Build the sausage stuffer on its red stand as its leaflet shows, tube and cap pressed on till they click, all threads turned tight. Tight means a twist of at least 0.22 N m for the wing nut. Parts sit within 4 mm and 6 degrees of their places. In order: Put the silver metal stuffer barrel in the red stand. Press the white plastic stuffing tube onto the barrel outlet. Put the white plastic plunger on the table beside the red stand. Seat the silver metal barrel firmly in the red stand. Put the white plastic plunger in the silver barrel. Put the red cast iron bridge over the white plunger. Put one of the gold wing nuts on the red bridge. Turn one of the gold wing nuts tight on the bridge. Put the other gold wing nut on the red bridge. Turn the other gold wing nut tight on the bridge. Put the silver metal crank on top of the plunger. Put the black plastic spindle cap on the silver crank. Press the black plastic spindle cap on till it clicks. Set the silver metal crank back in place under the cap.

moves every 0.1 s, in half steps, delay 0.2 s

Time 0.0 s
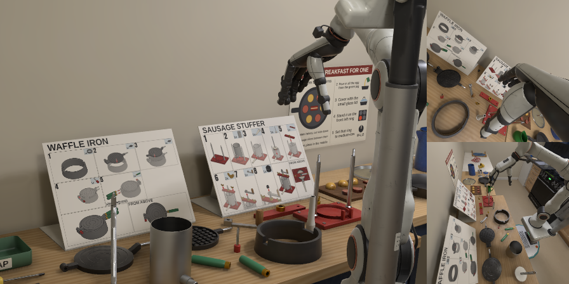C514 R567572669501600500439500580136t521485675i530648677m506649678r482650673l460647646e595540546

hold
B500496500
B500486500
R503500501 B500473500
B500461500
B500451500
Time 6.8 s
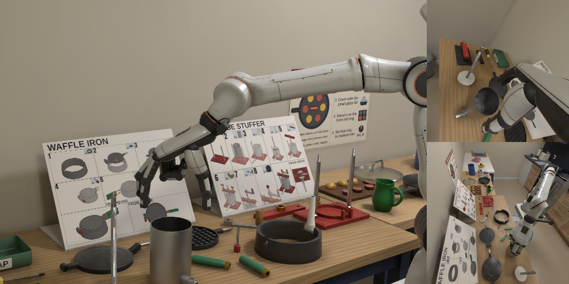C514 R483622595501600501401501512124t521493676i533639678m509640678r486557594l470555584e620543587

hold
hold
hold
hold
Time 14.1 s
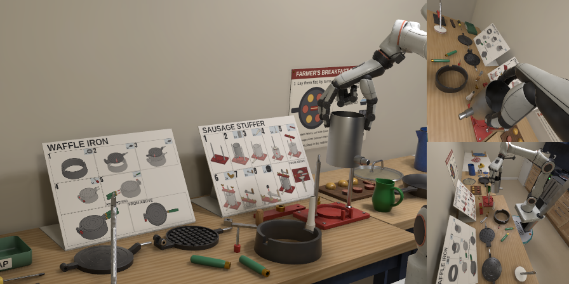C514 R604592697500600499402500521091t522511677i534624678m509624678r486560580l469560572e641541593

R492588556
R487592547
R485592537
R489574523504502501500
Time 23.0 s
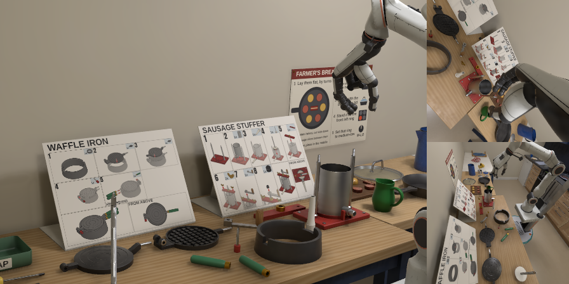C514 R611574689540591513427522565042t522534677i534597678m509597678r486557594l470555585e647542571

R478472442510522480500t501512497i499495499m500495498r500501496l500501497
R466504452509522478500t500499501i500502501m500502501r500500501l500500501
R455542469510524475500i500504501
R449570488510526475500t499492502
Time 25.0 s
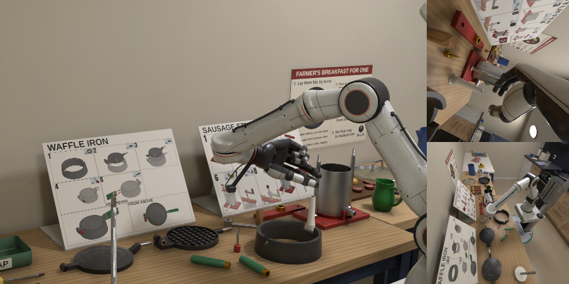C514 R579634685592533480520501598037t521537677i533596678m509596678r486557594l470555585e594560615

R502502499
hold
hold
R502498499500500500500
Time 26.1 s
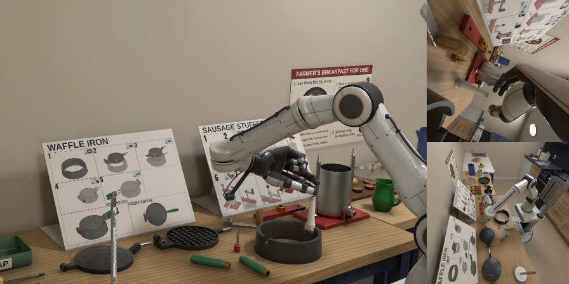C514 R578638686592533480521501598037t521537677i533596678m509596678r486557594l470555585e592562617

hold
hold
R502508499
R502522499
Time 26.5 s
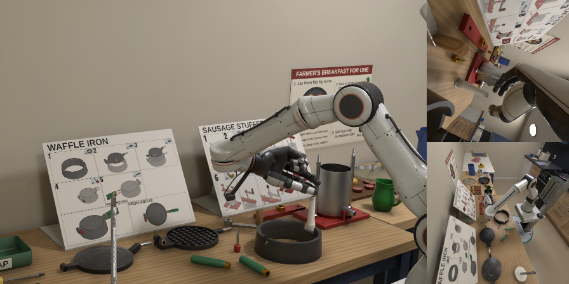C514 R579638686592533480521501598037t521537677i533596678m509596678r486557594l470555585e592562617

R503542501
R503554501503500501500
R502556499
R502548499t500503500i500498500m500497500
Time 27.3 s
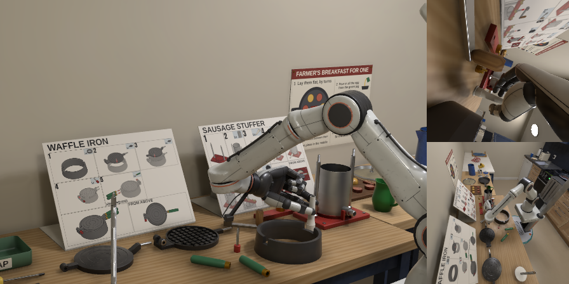C514 R578654686592533480521500598030t521541677i533593678m509592678r486557594l470555585e587568620

Rt500504500i500496500m500495500
Rt500504500i500495500m500495500
Rt500504500i500495500m500495500
Rt500501500i501500500m500499500
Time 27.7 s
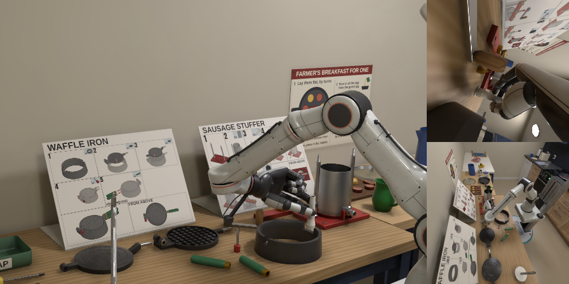C514 R578655686592534481521500598019t522546677i533588678m509586678r486557594l470555585e587568620

Rt500506498i500499499m500498498r500500498l500500499
Rt501512496i499496498m500496497r500500496l501500496
Rt501516495i498493498m500493497r500500496
Rt501514496i499493498r500500496l501501496
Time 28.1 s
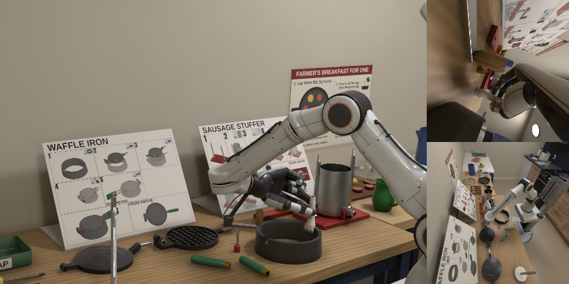C514 R578655686592534481521500598017t522547677i534587678m509585678r486557593l470555584e587568620

Rr500500496l501501496
R503488501r500500496
R504474499501500502500r500501496l500501497
R511452488502508512500r499501496l500501497
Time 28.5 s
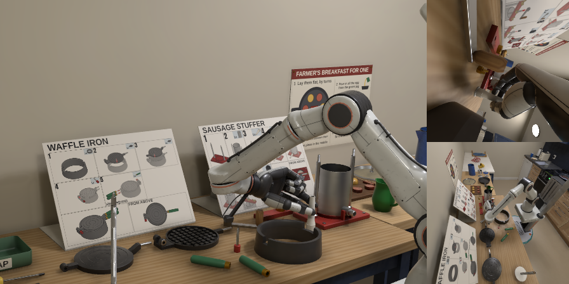C514 R578654686592534481521500598015t522548676i534586678m509584678r486557587l471556579e587568620

R520436474504516524500
R536442462506524534500r499501496l500501497
R550462455506528540500
R559476458506530542500
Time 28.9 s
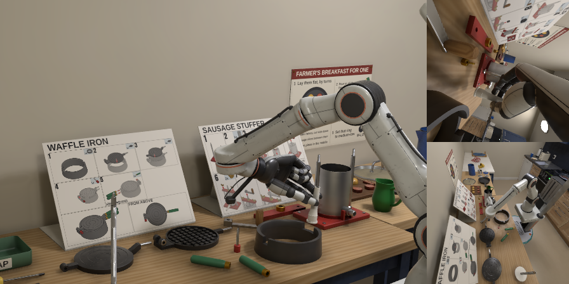C514 R581645682585546475528500596015t522548676i534586678m509584678r486557583l470558575e594561617

R561486464506532542500t502514496r500502499l500501499
R560492471509532544500
R562494476509532544500
R563496480509532544500r500502499
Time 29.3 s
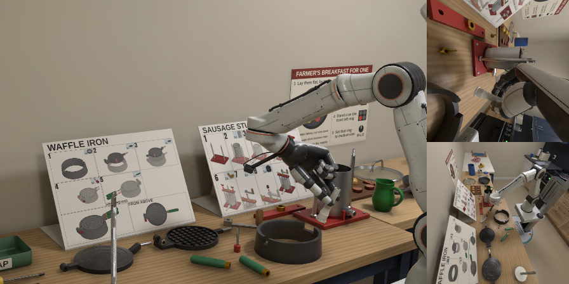C514 R592642673559571461548508587015t522548676i534586678m509584678r486559580l469559573e613548608

R564500484509530544500
R565502486509530544500
R564504488509530544500
R563506493508530542500
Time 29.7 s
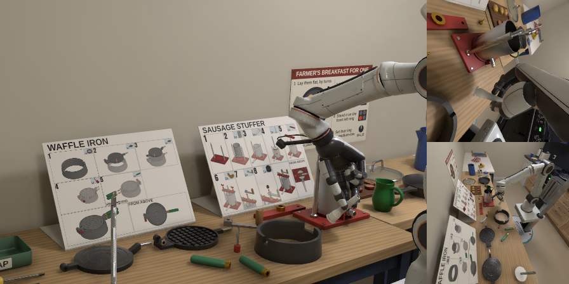C514 R603643668522587456562522575015t522548676i534586678m509584678r486561579l469559573e633541596

R563508497510530541500
R559510500509528537500
R556512502508526535500
R553514507507526533500
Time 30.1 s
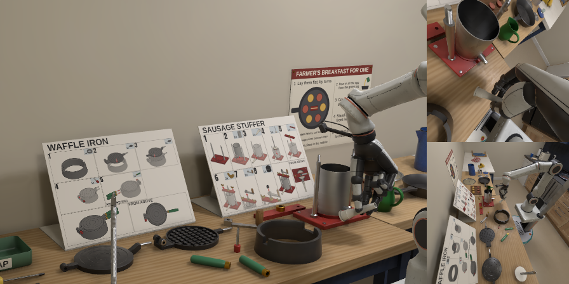C514 R615645667482590461568540562015t522548676i534586678m509584678r486561579l469559572e645541579

R553514511509526531500
R550518516508524529500
R547524524507524532500
R541536539507526533500
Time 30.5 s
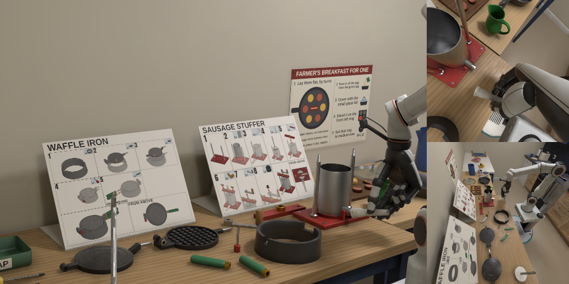C514 R625648670452583471566556551015t522548676i534586678m509584678r486561579l469559572e643542569

R532544548507526533500
R513542542505518521500
R496534531503510509500
R488524519
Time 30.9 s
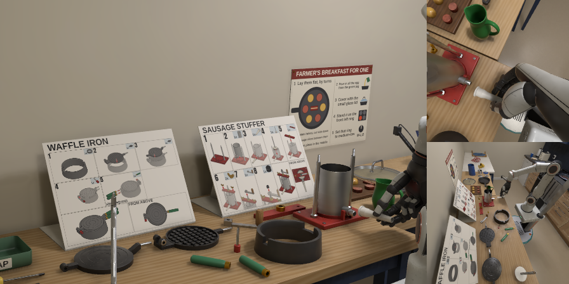C514 R632655679428568485558570543015t522548676i534586678m509584678r486561579l469559572e640541578

R489514510
hold
hold
hold
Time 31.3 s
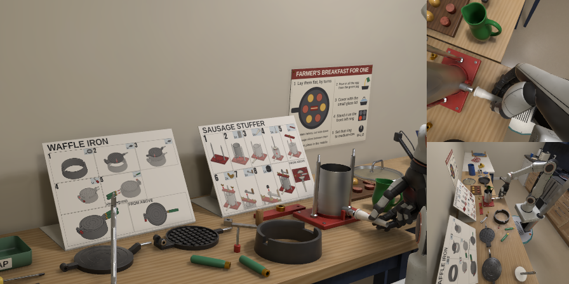C514 R630660683426567488557571542015t522548676i534586678m509584678r486561579l469559572e642540586

hold
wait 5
R497500499
hold
hold
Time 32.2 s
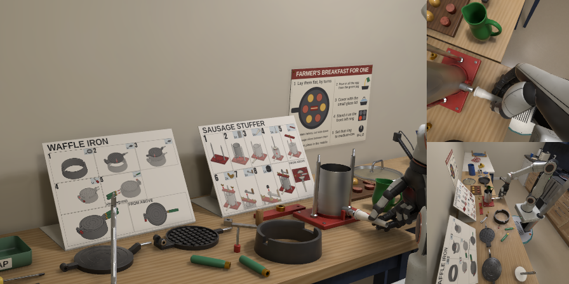C514 R630660683427567488557570542015t522548676i534586678m509584678r486561579l469559572e641540585

R500500500
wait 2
R499500503
R495502504503500501500
R494502506
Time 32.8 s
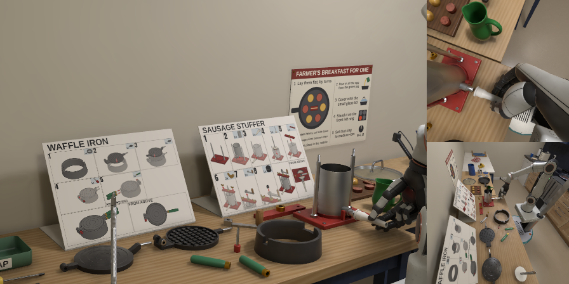C514 R630660683427567488557570542015t522548676i534586678m509584678r486561579l469559572e641540585

R492502507503502501500
R493500509
R494500506
R498500505
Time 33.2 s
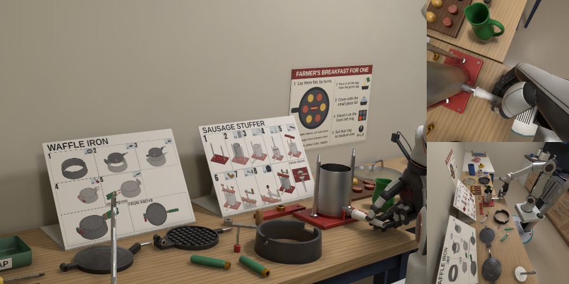C514 R628661685426566489557570543015t522548676i534586678m509584678r486561579l469559572e642540586

R499500503
R499498503
hold
hold
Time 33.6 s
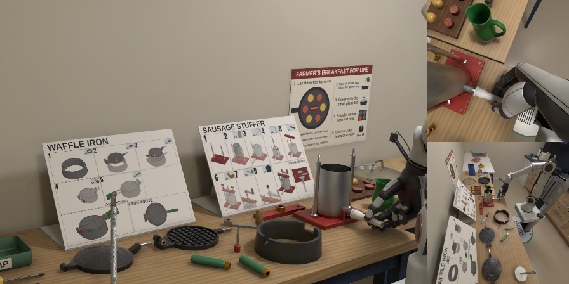C514 R627661686426566489557570543015t522548676i534586678m509584678r486561579l469559572e642540587

hold
R498500501
R497500503
R494498508
R493498511
R491500512
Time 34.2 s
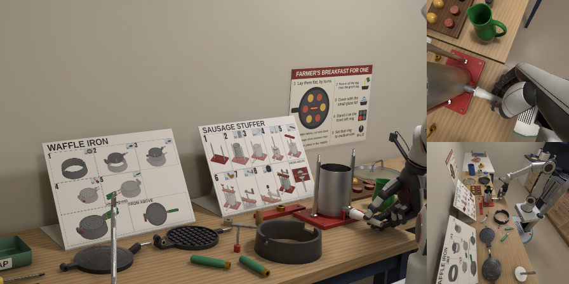C514 R627661686426567489557570543015t522548676i534586678m509584678r486561579l469559572e642540588

R491500512
R491498510
R493498509
R494498508
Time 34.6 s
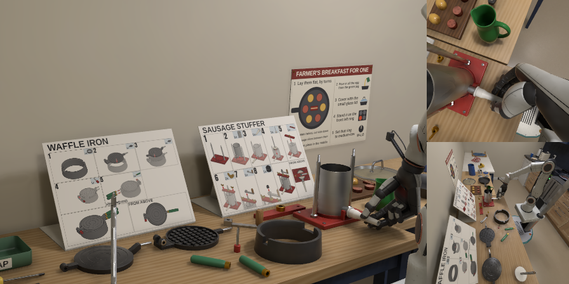C514 R625661689426567489557570543015t522548676i534586678m509584678r486561579l469559572e642540590

hold
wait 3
R499498503t504514496m499494498
R501498497
R504500494
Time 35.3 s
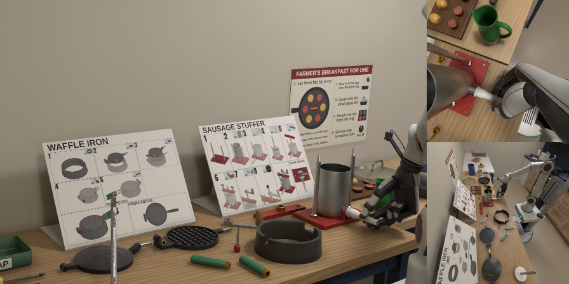C514 R625661689426567489557570542015t521548676i534586678m509584678r486561579l469559572e642540591

R506500492
hold
R502498495
hold
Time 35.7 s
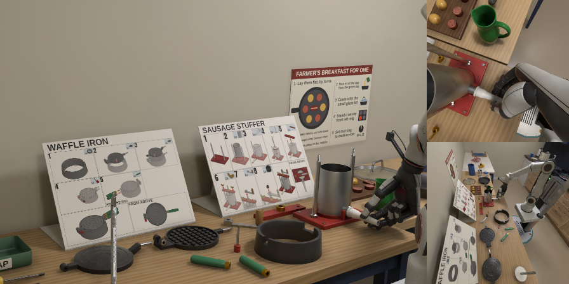C514 R625661688426566490557570543015t522548676i534586678m509584678r486561579l469559572e642540589

hold
R502500499
R500500500
R499498503
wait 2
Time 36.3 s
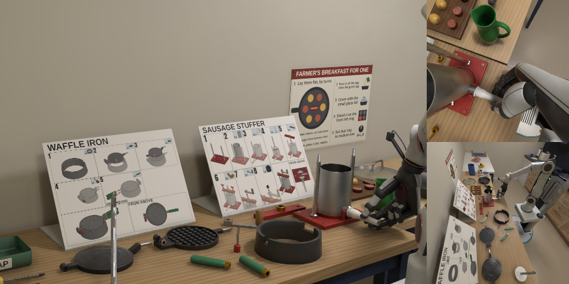C514 R625661688426567489557570543015t522548676i534586678m509584678r486561579l469559572e642540589

hold
Rt501507498i499496499m500497499
Rt501500500i500499500m500499500
Rt500499500i500501500m500501500
Rt500499500i500502500m500502500
Rt500498500i500503500m500502500
Rt500498500i500503500m500503500
Rt500493500i500507500m500509500r500497504l501498503
Rt500493500i500505500r500495505l501497505
Rr500499507l501497507
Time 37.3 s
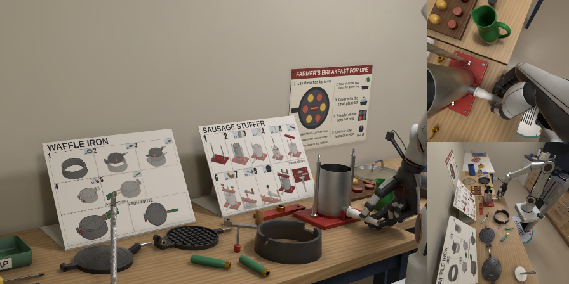C514 R625660689426567490557570543022t522545677i534590678m509587678r486561579l469559572e642540589

Rr500499505
hold
Rr500500503l500500502
Rr500500503l500500502
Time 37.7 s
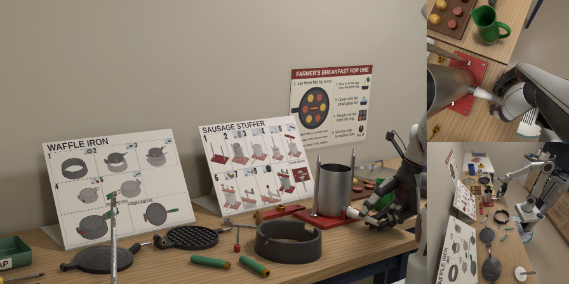C514 R625660689426567490557570543035t522538677i534595678m509595678r486558587l470556580e642540589

Rr500500503l501500503
R500500500r500500503
Rr500500503l501500502
hold
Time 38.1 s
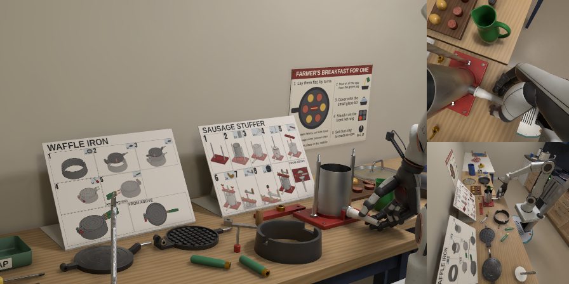C514 R625660689426567489557570543035t522538677i534595678m509595678r486557591l470555582e642540589

Rl500500501
hold
R500494500
R499484498
R497464497t500502500i500499500m500498499
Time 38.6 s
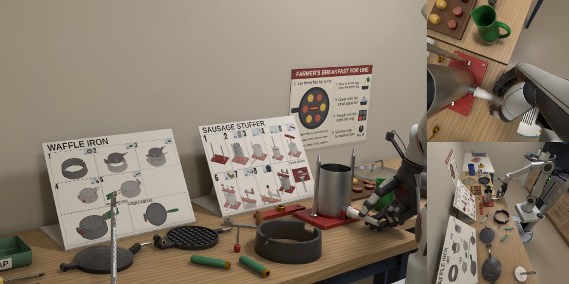C514 R625661689426567489557570543035t522538677i534595678m509595678r486557594l470555585e642540590

R492444494498500501500t500507499i499497500m500496499r500500498l500500498
R475434483496500499500t500502500i500499500m500498500r499500500l501500500
R450434467490502497500t500504499i500498499m500495498r500500498l500500499
R427438449484502497500t500498501i501500500m500492498r500500501l500500501
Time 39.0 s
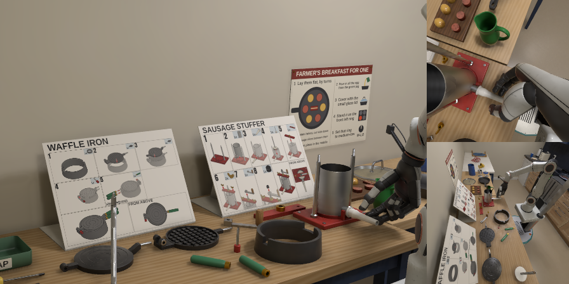C514 R625653688426567490557570542033t522540676i534594678m509596678r486557593l470555584e641540585

R418448442482502498500m500497499
R418458442480502498500i500501500
R416462442478504499500t500499500m500501500
R416462442476504498500
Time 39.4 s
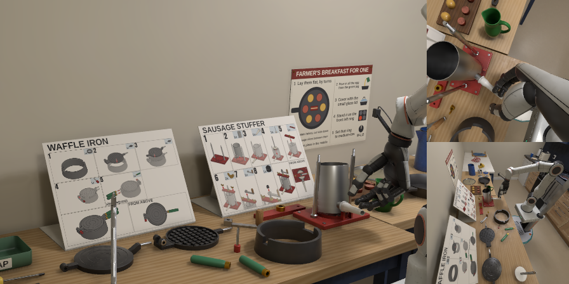C514 R611640679428568486561571534030t522541677i534593678m509592678r486557593l470555584e642541572

R416464442475502496500
R416466442475502496500
R416468440473504497500
R416468440471506497500
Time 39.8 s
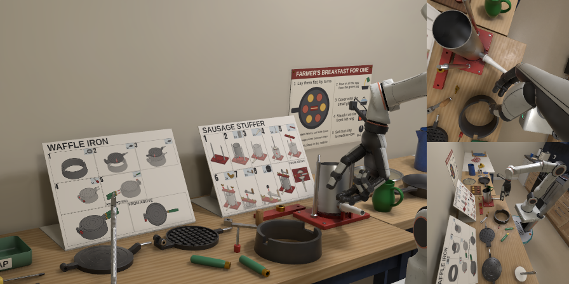C514 R591631664430568479566573519031t522540677i534593677m509593678r486557594l470555585e647542570

R414468441471506497500
R416470442471504497500
R416470440471504497500
R416470440469506496500
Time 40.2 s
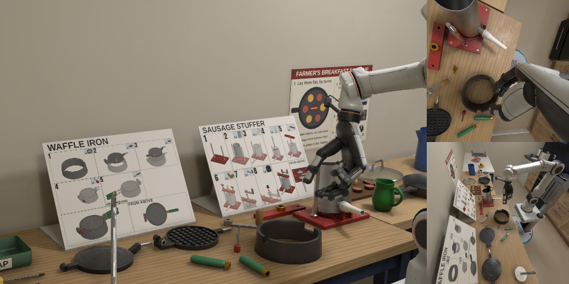C514 R572624651432567470570572501032t522540677i534593677m509593678r486557594l470555585e646541578

R414470441469506496500
R414470443469506496500
R416470440469508496500
R416472440469508496500
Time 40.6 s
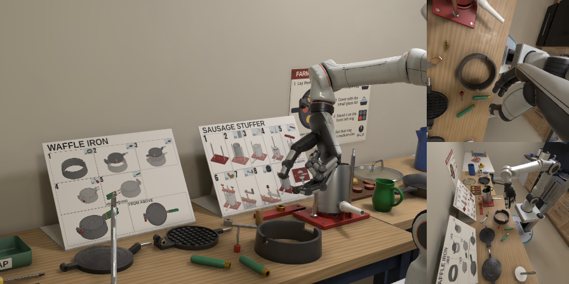C514 R556619640433564462572567485032t522540677i534593677m509593678r486557594l470555585e642540585

R416472440469508496500
R416472440469508496500
R415472439469508496500
R416474440469508496500
